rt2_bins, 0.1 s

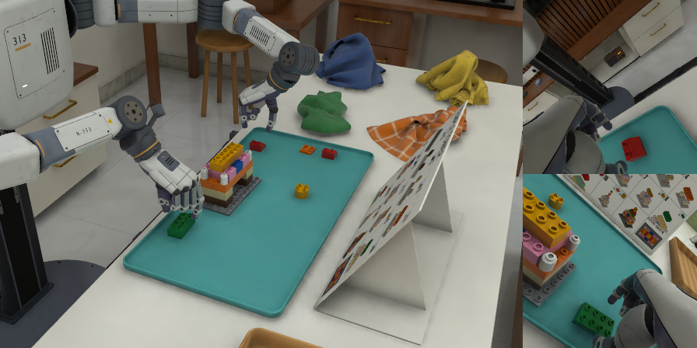R 525 -100 53, 0 0 -100, 100 3 0, 30, tips 15 16 124, 15 78 125, 6 44 74, -10 40 66, -21 39 60. L 533 270 73, 0 0 -100, 100 6 0, 30, tips 15 -15 124, 15 -78 126, 6 -44 74, -10 -40 66, -21 -39 59. Camera 1073 -1005 800, -32 78 -53, 92 39 2

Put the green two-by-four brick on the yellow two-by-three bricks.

0 128 128 128 128 128 128 175 128 128 128 128 128 128 128 128 128 128 128 128 128 128 128 128 129 123 128 128 124 174 128 128 128 128 128 128 128 128 128 128 128 128 128 128 128
